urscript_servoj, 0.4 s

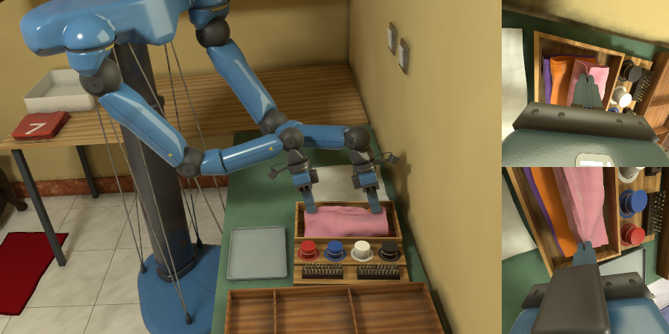R joints -41 29 79 -19 -94 -2, 559 107 860, 38 -10 -92, 58 -75 32, 2. L joints 3 34 70 6 -83 -143, 712 224 859, 37 -9 -93, 58 -75 30, 2. Torso joints 639. Base. Camera 1306 -828 1798, -61 58 -54, 72 69 -9
servoj([-0.7180, 0.5094, 1.3703, -0.3296, -1.6360, -0.0424]) # right
rq_move(249) # right
servoj([0.0495, 0.5958, 1.2249, 0.1044, -1.4485, -2.4882]) # left
rq_move(249) # left
set_torso([0.639])
set_base([0.000, 0.000, 0.0000])

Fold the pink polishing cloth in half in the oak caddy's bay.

servoj([-0.7407, 0.5019, 1.3275, -0.3099, -1.5956, 0.0004]) # right
rq_move(255) # right
servoj([0.0685, 0.5687, 1.2201, 0.0916, -1.4349, -2.5122]) # left
rq_move(255) # left
set_base([0.000, 0.000, -0.0003])
